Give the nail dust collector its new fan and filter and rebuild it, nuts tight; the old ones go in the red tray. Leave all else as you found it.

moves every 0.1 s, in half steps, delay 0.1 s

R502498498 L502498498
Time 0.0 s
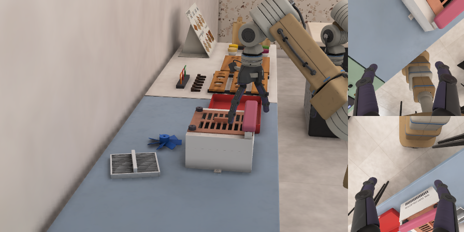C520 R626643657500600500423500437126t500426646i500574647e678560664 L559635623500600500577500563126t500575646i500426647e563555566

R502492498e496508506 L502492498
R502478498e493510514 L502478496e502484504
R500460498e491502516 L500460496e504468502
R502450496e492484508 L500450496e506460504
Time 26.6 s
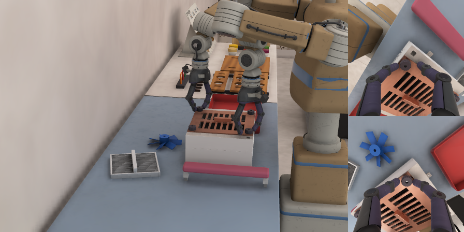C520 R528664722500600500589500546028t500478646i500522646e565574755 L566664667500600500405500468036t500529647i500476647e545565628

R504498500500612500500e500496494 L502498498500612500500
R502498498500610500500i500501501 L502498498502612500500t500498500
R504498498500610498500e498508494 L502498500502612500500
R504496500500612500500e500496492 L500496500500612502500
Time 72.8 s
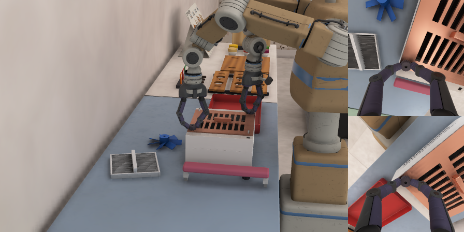C520 R574664714500600500423500436017t500483645i500516645e566571760 L520664676500600500597500524017t500517645i500484646e548564635

R502494498500392500500 L502496496500392500500t500477489
R502494498500388502500 L502496496500388500500i500532483
R502496498500388502500 L504496496498388500500
R502496498502390500500 L504496498498390500500t500478489i500531484
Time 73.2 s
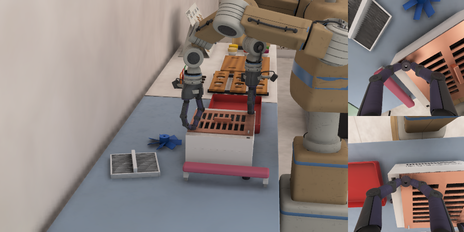C520 R574664714500600500494500400017t500483645i500516645e567568759 L519664676500600500549500587017t500517646i500484646e546569633

R502494498502390500500e502484494 L504496498500390500500
R502494498500388500500 L504496498500388500500
R502496498500390500500 L504494498500390500500
R500496498500388500500 L504496498500388500500e498512500
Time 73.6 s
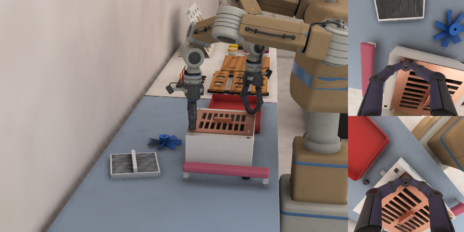C520 R574664714500600500570500428017t500483645i500516646e567566758 L519664676500600500469500595017t500517646i500484646e545574632

R500494498500386500500e504484496 L504496498500388500500e498504504
R502494498500386500500 L504494498500388500500e500502502
R502496498500388500500 L504496500500388500500e502502506
R502496498500388500500 L504496500500388500500e502498506
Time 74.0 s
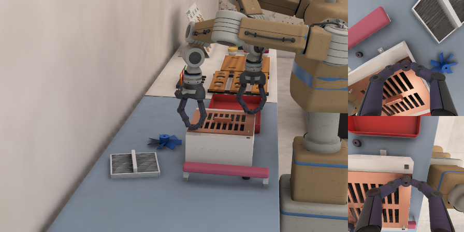C520 R574664714500600500600500504017t500483645i500516646e568563757 L520664675500600500409500541017t500517645i500483646e544574632

R502496498500388500500 L502496500500388500500e500498504
R502496498498390500500 L502496500500390500500e502502506
R500496498498390500500 L502496500500390500500e502502506
R502494498500390502500t500525487 L502496500500390500500e500502502
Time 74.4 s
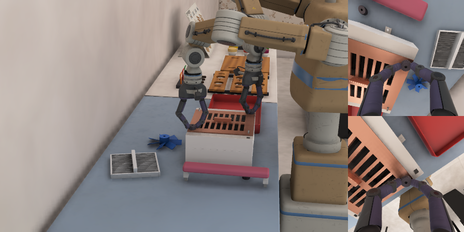C520 R574664714501600500564500577016t500483645i500516646e568561756 L520664675500600500409500460017t500517645i500483646e545574632

R502496496500386502500 L502496500500386502500e500502502
R500496498500390500500 L502494500500390502500e500502502
R502496498500392500500 L500496500500390500500e500500504
R502496498500388500500 L500496498500386500500e502500506
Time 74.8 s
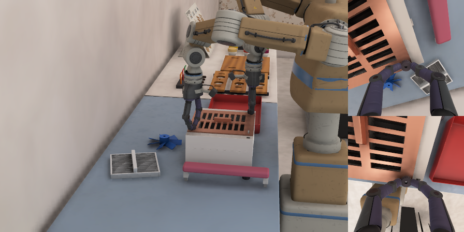C520 R574664714500600501486499599016t500483645i500516646e569558754 L520664675500600500469500405017t500517645i500483646e545574632

R502496498500388500500 L500494498500388500500e500500502
R502496498498386500500 L500496498500388500500e500502502
R502494498500388498500 L500496498500388500500e500502502
R502496498500392500500t500520491i500471485 L500494498500392502500t500483493i500525489e500502502
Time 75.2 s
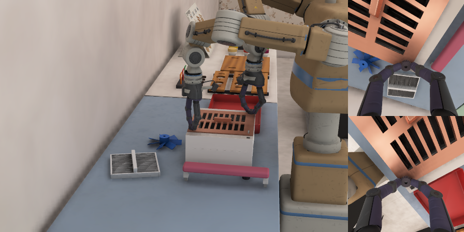C520 R574664714500600500417500555017t500483645i500516646e570556753 L520664676501600500550500413017t500517645i500483646e545574632

R502496498500410500500t500507498i500489497 L500494498500410502500t500494498i500509497e500500502
R502496498500440500500t500499500i500501500 L500496498500438500500t500501500i500499500
R502496498500490500500t500497500i500503500 L500496496500486500500t500503500i500497500
R502496498500536500500t500496499i500504499 L502496496500532500500t500504500i500495500e504488506
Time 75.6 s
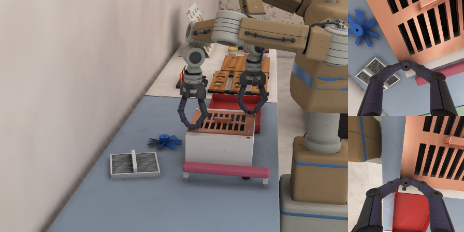C520 R574664714500600500400500504020t500481646i500518646e570555752 L520663676500600500588500453020t500519646i500482646e544574632

R502498498500576500500i500503500 L502496498500572500500
R502498500500600500500i500502500 L502498498500598500500
R502498500500610500500t500499500i500502500e496510508 L504498500500610500500t500502500i500498500
R502498500500610500500t500499501i500502500 L502496500500610502500
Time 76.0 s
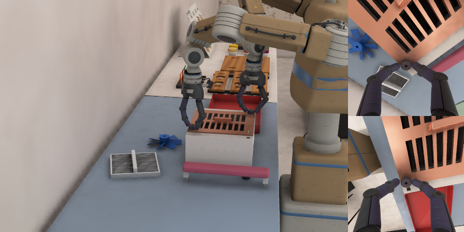C520 R574664714500600500420500560026t500478645i500521646e569557753 L520663675500600500547500412028t500522646i500478646e546570633

R502498500500610500500 L504496498500610500500
R502498500500612500500t500499501i500502501 L504498498500610500500i500499500
R502496500500610500500e498508506 L502498500500610500500e504496504
R504498498500610500500t500499500 L502496498500610500500
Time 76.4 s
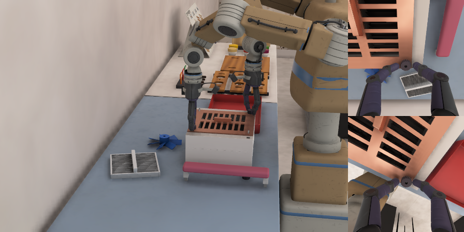C520 R574664714500600500491500600030t500477646i500523646e569559755 L520663676500600500467500406030t500524646i500477646e547566634

R504498498500610500500 L502498498500610500500e500502500
R502498500502610500500 L502498498500610500500e500506502
R502498500502612500500 L502498500500612500500e500504502
R502498500500612500500 L502496500500610500500e500504502
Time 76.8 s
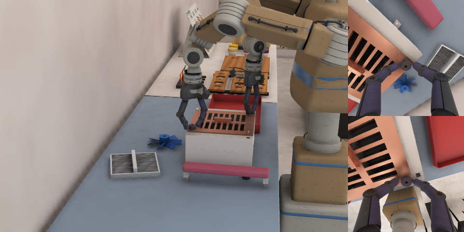C520 R574664714500600500567500574031t500476646i500524647e568562756 L520663675500600500408500461030t500524646i500477646e547566634

R502498498500612502500 L502496498500612500500e500504502
R502496498500612500500 L502498498500612500500e500502500
R504496498500612500500 L504498498500612500500e500502502
R504498500500610500500 L504498500500610500500e500504502
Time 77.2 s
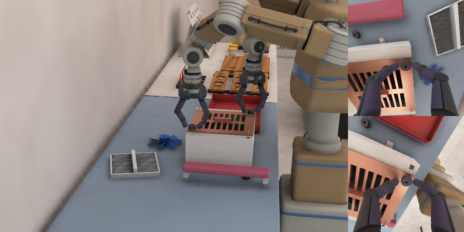C520 R574663713500600500600500498031t500476646i500524647e568564757 L520663675500600500410500543030t500524646i500477646e547566634

R502498500500610500500 L502496500500610502500e500504502
R502498500500612500500 L502496498500614500500
R502498500502612500500 L502496498500612500500e502500504
R502498498500610500500 L502498500500610500500e498508498
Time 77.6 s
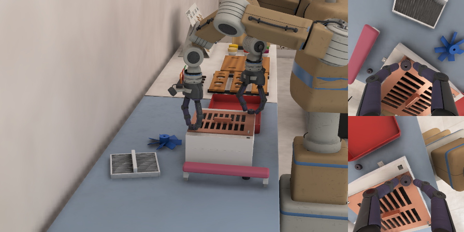C520 R574664714500600500566500425031t500476646i500524647e567566758 L520663675500600500471500596030t500524646i500477646e547566634

R502498498500612500500 L504498498500612500500e498508500
R502498500500612500500 L502498498500610500500e500502502
R502498500500612500500 L502498498500612500500
R502496500500610500500t500504500i500494500 L502496500500610500500t500495500i500505500
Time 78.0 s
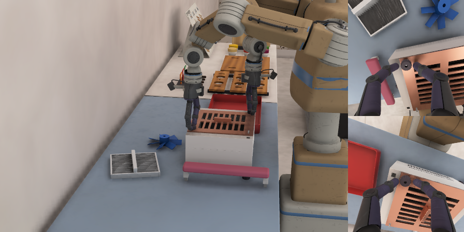C520 R574664714500600500488500401031t500476646i500524647e567569759 L520664675500600500552500585030t500524646i500477646e547565635

R504498500500610500500e500506504 L504496500500610500500e508488510
R502498498500604500500t500504500 L504498498500604500500t500495500
R502496498500566500500t500504500i500495499 L502498498500566500500t500496500i500505500
Rt500501500i500498499 L502496498500522500500t500493498i500510497
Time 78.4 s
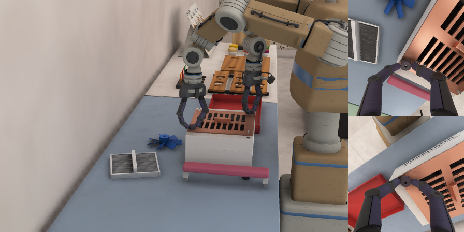C520 R574664714500600500422500437022t500479646i500518647e567570760 L520663675500600499597500525022t500519646i500481646e549562637

Rt500515494i500478490 Lt500479490i500530485
Rt500527486i500461476 Lt500468481i500544471
R502498498500492500500t500532482i500455470 L502498498502492500500t500472484i500538476
R502498498500454502500t500530483i500458472 L502496498502454500500t500473486i500537478
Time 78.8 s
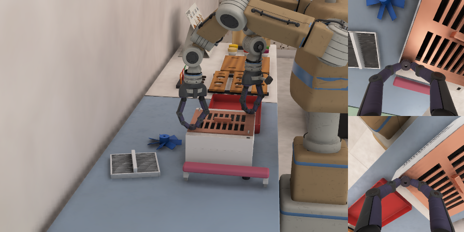C520 R574664714500600500421500438016t500482645i500515645e567570760 L520664676500600500597500523016t500516645i500483646e548562636

R502496500500412502500t500530483 L502496498500412500500
R502496500500394500500t500530484i500459473 L500496498500394500500i500538477
R502496498500390500500t500529484e502488498 L500496498500390500500i500538478
R502496498502388500500 L502496498500386500500
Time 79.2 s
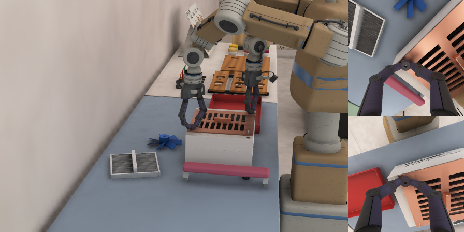C520 R574664714500600500472500404016t500482645i500515645e567569759 L520664676500600500566500575016t500517645i500483646e547566634

R500496498502388500500 L502496498500386500500
R500496498500388500500e502488500 L502496498500388500500
R500496498500388500500 L502496498500390500500i500537479
R500496498500388500500 L502496498500390500500t500474487
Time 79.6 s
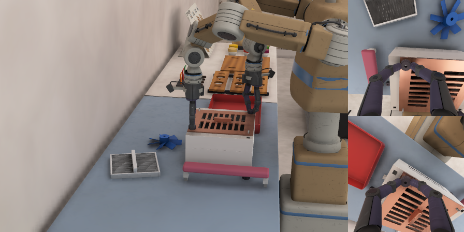C520 R574664714500600500553500415016t500482645i500515645e567566758 L520663676500600500487500599016t500516645i500483646e545572632

R500496498500388500500e502486498 L502496498500388500500
R500496498500388500500 L502496498500388500500e500508502
R500496498500388502500 L502496498500388500500e504498508
R500496496500388502500 L502496498500388500500e502500506
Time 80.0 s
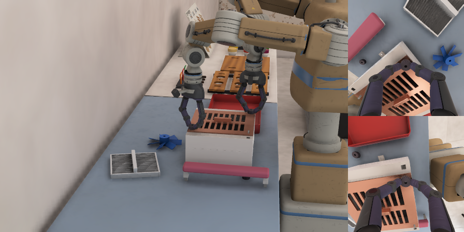C520 R574664714500600500600500493016t500483645i500515645e568564757 L520663676500600500412500548017t500516645i500483646e545574632

R500496496500388500500 L502496498500388500500e500500502
R500496496500388500500 L502496496500388500500e502500504
R500496496498386500500 L502496498500386500500e502502506
R500496496498388500500 L502496498500388500500e502504506
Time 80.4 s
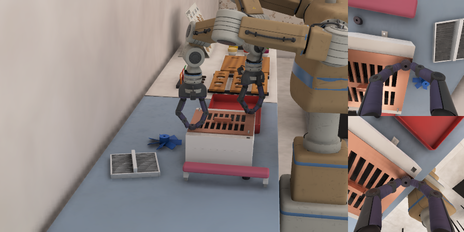C520 R574664714500600501578499562016t500483645i500516645e568561756 L520663676500600500403500476017t500516645i500483646e545574632

R502496496500392500500 L504496498500390500500e498504500
R502496496500388502500 L504496498500388500500t500475488i500536480e500500502
R502496496498390500500 L502496498500390500500e500498502
R502496496498390500500 L502496498500390500500e500500502
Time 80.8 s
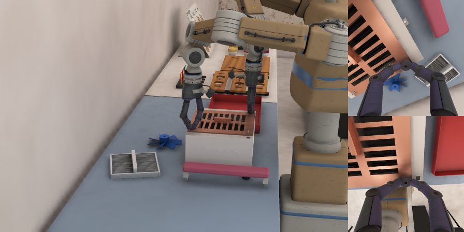C520 R574664714500600500506500600016t500483645i500516645e569559755 L520663676500600500453500412017t500516645i500483646e545574632

R502496496500390500500 L502496498500390500500e502502506
R502496496500388500500 L502496498500390500500e502502506
R502496496500388500500 L502496498500388500500e500502502
R504496498498388500500 L502496498500388500500e500504502
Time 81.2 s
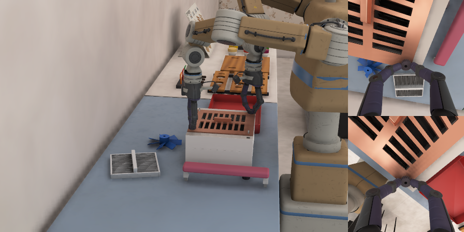C520 R574663714500600501430500572016t500483645i500516645e570556753 L520663675500600500533500406017t500517645i500483646e545574632

R504496498498392500500t500522489i500466481 L502496498500394500500t500481492i500527487e500500502
R502496498500410500500t500508497i500487495 L502496498500410500500t500493498i500510497
R502496498500438500500t500499500i500501500 L502496498500438500500t500501500i500499500
R502496498500490500500t500497500i500503500 L502496498500492500500t500503500i500497500
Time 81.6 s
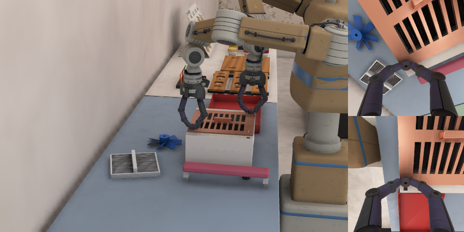C520 R574663714500600500400500508018t500482645i500516646e570555752 L520663676500600500587500451018t500518646i500483646e544575631

R502498498500536500500t500497500i500503500 L502498498500542502500t500504500i500496500
R502498498500576500500 L504498500500578502500e504482506
R504498500500600500500 L504498500500600500500t500502499
R504498502500610500500t500501500e498508508 L504496500500612500500t500502500i500498500
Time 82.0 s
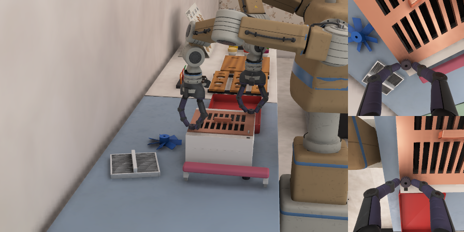C520 R574663713500600500409500542024t500479645i500519646e570556753 L520663675500600500564500423026t500522646i500479646e545571632

R502498500500610500500 L504496498500610500500i500498500
R502496498500610500500 L502496498500610500500
R502498500500610500500 L502498498500610500500t500501500
R502498500500610500500 L504498498500610500500
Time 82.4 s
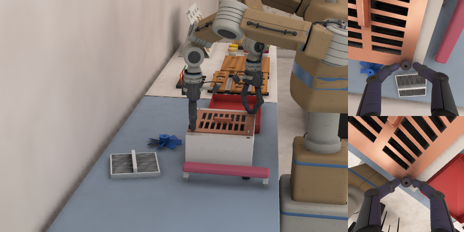C520 R574663713500600500469500595024t500480645i500520646e569559755 L520663676500600500485500401029t500523646i500477646e546567634

R502498498500612500500e498508504 L502496500500612500500i500499500e504494508
R502498498500610500500 L502496500500610500500e500506504
R502496500502610500500 L502498498500610500500e500504502
R502498500500612500500 L502498498500610500500e502500504
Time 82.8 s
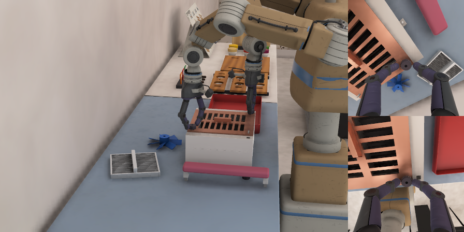C520 R574663714500600500551500586024t500480645i500520646e568560756 L520663676500600500416500445031t500524646i500477646e547566634

R502498498500610500500 L504498498500610500500e502502506
R504498500500614500500 L504498498500612500500e500504502
R502498498500614500500 L502496498500612502500e498506500
R502498498502610500500t500499500i500501500 L502496500500612502500e500504502
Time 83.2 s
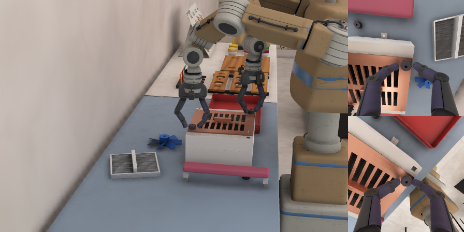C520 R574663714500600500598500519024t500480645i500520646e568563757 L520663675500600500403500525031t500524646i500476646e547566634

R502498500502610500500 L502498498500610500500
R504498500500612500500 L504498498500612500500e500504502
R504496500500614500500t500498500i500502500 L502496500500614500500e498508500
R502498500500610500500t500498501 L502498500500610500500e500504502
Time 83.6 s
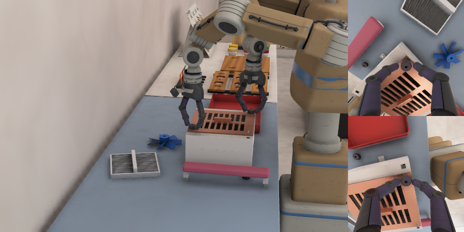C520 R574663714500600500580500440026t500479645i500521646e567565758 L520663675500600500454500589031t500524646i500476646e547566634

R502498498500610500500t500498501i500502500 L502498498500610500500e500504502
R502498498500612500500 L502496498500612500500
R502498500500612500500 L502496498500612500500e500504502
R502498500500612500500t500499500 L504496500500612500500
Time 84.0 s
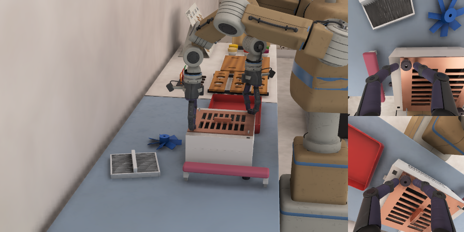C520 R574663713500600500510500400030t500477646i500523646e567568759 L519663675500600500535500594031t500524646i500476646e547566634

R502496500500612500500t500505500i500496500 L504500498500612500500t500495500i500504500e504494506
R502496498500612500500 L502498498500612500500
R502498498502604500500e498506502 L504498500500604500500i500504500
R502498500502564500500t500499500i500496500 L502496500500562500500t500495500i500504500
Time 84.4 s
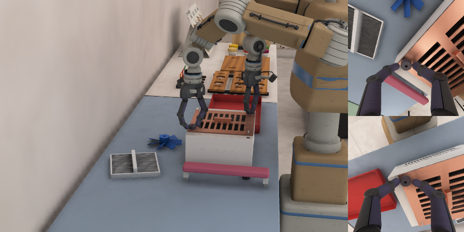C520 R574663713500600500433500426024t500480646i500520646e567570760 L520663676500600500593500537024t500520646i500479646e548563636

Rt500499500i500496501 L502496498500524500500t500501500i500504500
Rt500505498i500494498 Lt500493498i500510497
R502498498t500522491i500473487 Lt500477489i500531484
R504498498500492502500t500535481i500456470 L502498498500490500500t500465479i500545468
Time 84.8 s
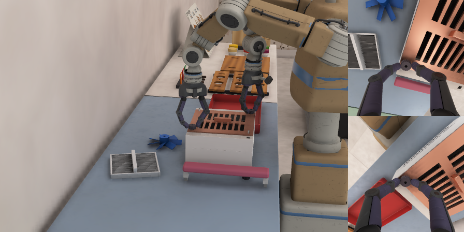C520 R574663714500600500420501440021t500480646i500517646e567570760 L520663676500600500598500518020t500519646i500482646e549562637

R502498500500454502500t500536478i500454465 L502496498500452500500t500466480i500544470
R500496500500412500500t500534481i500456470 L502496498500412500500t500468482i500543472
R500496500500392500500t500531483i500458472e502488502 L502496498500394500500
R498496500500386500500t500532482i500457470 L502496498500388502500
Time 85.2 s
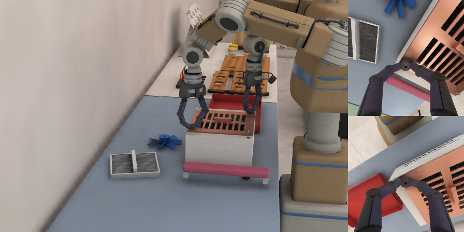C520 R574663714500600500453500412016t500483645i500516645e567569759 L520663676500600500580500560016t500517645i500484645e547565635

R498496498500388500500i500457471 L502496498500390502500
R498496498500388500500t500531483e502486498 L502496498500390500500
R498496498500390502500i500458472 L502496498500390500500
R498496496500388502500 L502496498500390500500
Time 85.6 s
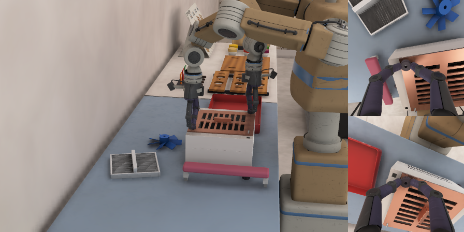C520 R574663714500600500535500406016t500483645i500516645e567567759 L520663676500600500509500600016t500516645i500483645e545570633

R498496496500388500500 L502496498500390500500
R498496496500390500500e502488498 L502496498500390500500
R498496494500388500500 L502496498500390500500e498508500
R500496494500386500500 L502496498500388500500e500498502
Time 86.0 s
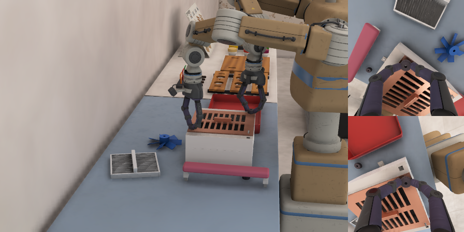C520 R574663714500600501593500463016t500483645i500516645e567564757 L520663676500600500432500574016t500516645i500483645e545574632

R500496494498388500500i500459473 L502496498500390502500e500500502
R500496494498386500500 L502496498500388502500t500470483i500542473e502496504
R502496494498388500500 L504496498500390500500
R502496494498390500500t500530484 L504496498500390500500e502502506
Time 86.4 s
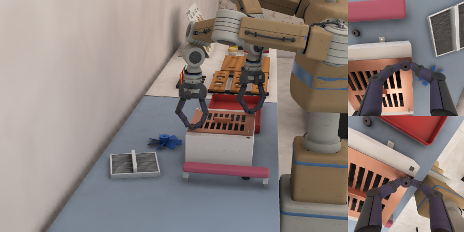C520 R574663714500600500590500544016t500483645i500516645e568562757 L520663676500600500400500500016t500516645i500483645e545574632

R502496494500386500500 L504498498500388500500e502502506
R504496496500388502500 L504496498500390500500e498502500
R504498496498388500500t500529484i500459474 L502496498502390500500e500500500
R504498496500386500500 L502496498500388500500e502500506
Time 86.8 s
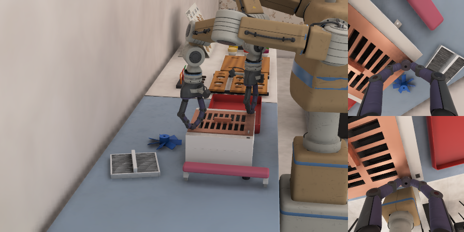C520 R574663714500600500528500596016t500483645i500516645e569560755 L520663676500600500434500425016t500516645i500483645e545574631

R504496496500388500500 L504498498500388500500e504500508
R504498498500386500500 L504498498500388500500e500500502
R504498498500386498500 L502498498500388500500e498504500
R504496498500388498500 L502496498500388500500e502504506
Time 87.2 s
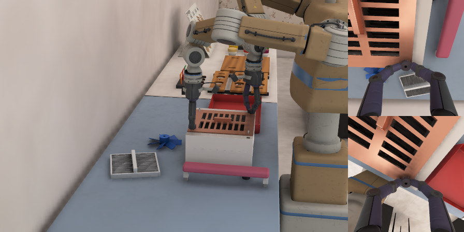C520 R574663714500600500446499584016t500483645i500516645e569557753 L520663676500600500511500401016t500516645i500483645e545573632

R504498500500390500500 L502496498500390500500e500502502
R502496500500396500500 L502496500500396500500e498502500
R502490500500434500500 L502490498500434500500
R502482500 L502482498500478500500
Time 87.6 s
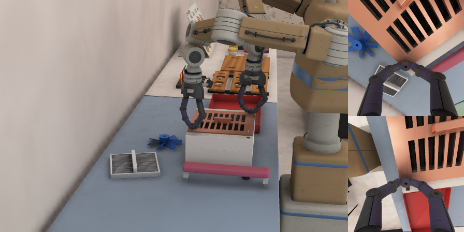C520 R574663713500600500403500523016t500483645i500516645e570555752 L520663675500600500577500436016t500516645i500483645e545573632

R502480500t500527486i500462477 L502480500
R502480500500500500500t500521490i500469484 L504480500e504482504
R502486500t500515494i500477490 L504486498
Rt500513495i500481492
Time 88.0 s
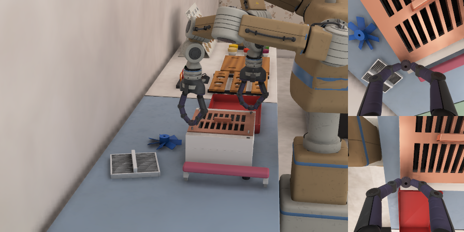C520 R574659714500600500402500519017t500483645i500517646e571552753 L520659676500600500580500440016t500516645i500483645e545570631

Ri500480491
Ri500480492
hold
hold
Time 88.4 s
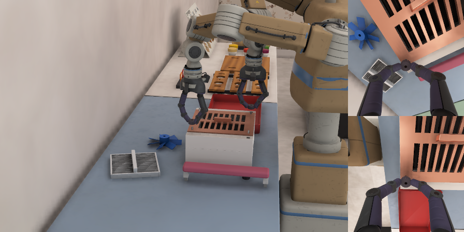C520 R574659714500600500402500519018t500483645i500517646e571552753 L520659675500600500580500440016t500516645i500483645e545570631

hold
R504492504500512500500 L502492494500510500500
R506486510500526500500t500513495i500481492 L501486488500524500500
R505486514500550500500e505492520 L499486482500548502500
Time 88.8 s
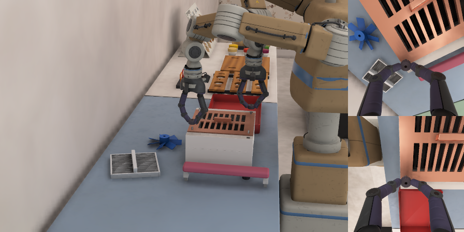C520 R574658714500600500403500525018t500483645i500517646e572551755 L519658675500600500576500435016t500516645i500483645e545569630

R507490518500572500500e505494522 L499490476500572500500
R507494522500590500500t500514495i500479491e503502528 L499490472500590500500
R507496524500598500500t500517493i500476488e503504530 L497492470500596500500
R509496526500604500500t500520492i500472486e505502530 L497496470500600500500
